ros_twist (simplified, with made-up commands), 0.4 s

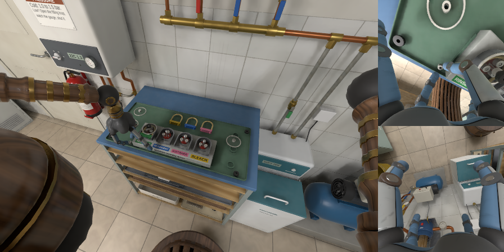R 516 -704 260, 0 0 -100, 84 54 0, 195, tips 0 -110 179, 109 0 179, 0 109 179, -109 0 179. L 484 484 42, 0 0 -100, 98 -19 0, 21, tips 0 20 179, 145 0 158, 0 -20 179, -146 0 158. Base. Camera 111 26 709, 63 21 -75, 32 -95 0

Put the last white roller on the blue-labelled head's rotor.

right_twist: {linear: {x: 0.000, y: 0.000, z: 0.000}, angular: {x: 0.00, y: 0.00, z: 0.00}}
right_gripper: {position: 0.195}
right_thumb: {thumb_x: 0.000, thumb_y: 0.000, thumb_z: 0.000}
right_index: {index_x: 0.000, index_y: 0.000, index_z: 0.000}
right_middle: {middle_x: 0.000, middle_y: 0.000, middle_z: 0.000}
right_ring: {ring_x: 0.000, ring_y: 0.000, ring_z: 0.000}
left_twist: {linear: {x: 0.006, y: -0.001, z: -0.035}, angular: {x: 0.00, y: 0.01, z: 0.00}}
left_gripper: {position: 0.021}
left_thumb: {thumb_x: 0.000, thumb_y: 0.000, thumb_z: 0.000}
left_index: {index_x: 0.000, index_y: 0.000, index_z: 0.000}
left_middle: {middle_x: 0.000, middle_y: 0.000, middle_z: 0.000}
left_ring: {ring_x: 0.000, ring_y: 0.000, ring_z: 0.000}
cmd_vel: {linear: {x: 0.000, y: 0.000}, angular: {z: 0.000}}
